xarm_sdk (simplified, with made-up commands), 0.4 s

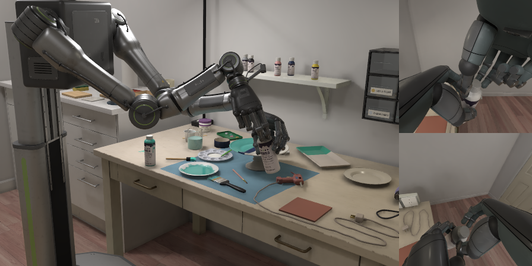R 795 -120 308, 32 13 -94, 30 -95 -3, 44, tips 18 25 148, 29 87 150, 8 87 149, -12 49 75, -25 47 69. L 818 -110 253, 9 -66 -74, -94 19 -29, 40, tips 21 -23 149, 30 -79 149, 7 -81 150, -12 -51 66, -26 -50 60. Camera 945 -1460 682, -25 93 -27, 97 26 0
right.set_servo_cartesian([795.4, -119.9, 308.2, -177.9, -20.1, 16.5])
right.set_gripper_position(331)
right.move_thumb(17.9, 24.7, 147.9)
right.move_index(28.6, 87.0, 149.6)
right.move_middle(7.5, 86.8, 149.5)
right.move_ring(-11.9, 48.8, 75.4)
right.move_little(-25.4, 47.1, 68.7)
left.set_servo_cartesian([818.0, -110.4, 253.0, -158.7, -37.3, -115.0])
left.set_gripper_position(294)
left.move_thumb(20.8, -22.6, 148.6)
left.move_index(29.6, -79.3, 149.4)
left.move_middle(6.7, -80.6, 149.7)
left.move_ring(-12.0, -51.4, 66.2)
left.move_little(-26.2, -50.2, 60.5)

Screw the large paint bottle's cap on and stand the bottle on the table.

right.set_servo_cartesian([795.0, -118.5, 306.3, -190.3, -17.2, 55.2])
right.set_gripper_position(330)
right.move_thumb(17.9, 24.0, 148.3)
right.move_index(28.5, 87.7, 149.6)
right.move_middle(7.4, 87.3, 149.5)
right.move_ring(-11.9, 47.9, 78.7)
right.move_little(-24.7, 46.1, 70.8)
left.set_servo_cartesian([817.8, -110.4, 253.3, -158.7, -37.2, -115.0])
left.set_gripper_position(183)
left.move_thumb(22.8, -71.6, 130.6)
left.move_index(25.7, -56.2, 141.5)
left.move_middle(6.2, -56.9, 139.6)
left.move_ring(-12.1, -51.7, 65.9)
left.move_little(-25.4, -49.4, 61.1)
